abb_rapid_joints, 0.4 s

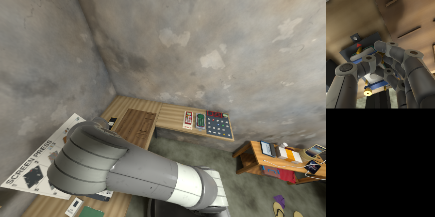R joints -87 43 -35 103 18 52 67, 342 466 80, 2 -2 -100, 70 -71 3, 1, tips 0 -9 175, 30 -4 173, 0 15 180, -30 -4 172. Torso joints 764. Base. Camera 18 153 832, 67 -3 -74, -5 -100 0
MoveAbsJ [-86.7,42.7,-35.2,103.4,17.9,51.8,67.5], vmax, fine, tool0;
g_MoveTo 0.9;
Set_thumb [0.0,-9.2,174.7];
Set_index [30.3,-4.3,172.7];
Set_middle [0.0,15.0,179.5];
Set_ring [-30.3,-4.1,172.4];
Set_torso [763.8];
Set_base [0.0,0.0,0.0];

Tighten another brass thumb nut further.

MoveAbsJ [-90.4,45.6,-41.2,102.9,22.8,55.4,86.8], vmax, fine, tool0;
g_MoveTo 0.0;
Set_thumb [0.0,11.4,163.2];
Set_index [30.3,-3.9,172.5];
Set_middle [0.0,-2.2,172.5];
Set_ring [-30.3,-3.8,172.7];
Set_base [-0.1,0.0,0.0];
